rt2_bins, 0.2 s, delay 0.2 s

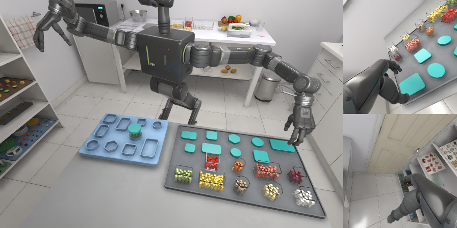R 410 -336 371, 0 0 -100, 94 -34 0, 96, tips 15 -12 123, 21 106 124, 4 106 125, -13 107 122, -28 104 102. L 131 714 87, 0 0 -100, -94 -33 1, 68, tips 15 -5 124, 24 -88 126, 6 -89 125, -10 -41 66, -21 -39 60. Base. Camera 832 528 644, -66 -39 -65, -51 86 0

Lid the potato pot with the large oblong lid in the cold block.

0 128 128 128 128 128 128 0 128 128 128 128 128 128 128 128 128 128 128 128 128 128 128 129 128 112 129 128 128 73 128 128 128 128 128 128 128 128 128 128 128 128 128 128 128 128 128 128
